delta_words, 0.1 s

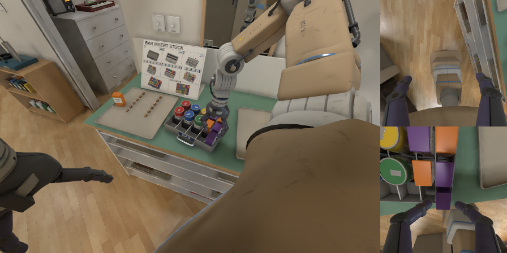R 99 501 417, -6 99 -12, 85 -1 -53, 46, tips 0 -32 146, 0 31 147. L -218 299 69, 0 100 0, 64 0 77, 126, tips 0 75 146, 0 -74 147. Base. Head -50 48. Camera 609, 0 75 67, 100 0 0

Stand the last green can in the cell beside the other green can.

R right 36 up 27 away 21 tipaway 0 open 20t500490500i500511500 L right 0 tipaway 0 B500500500
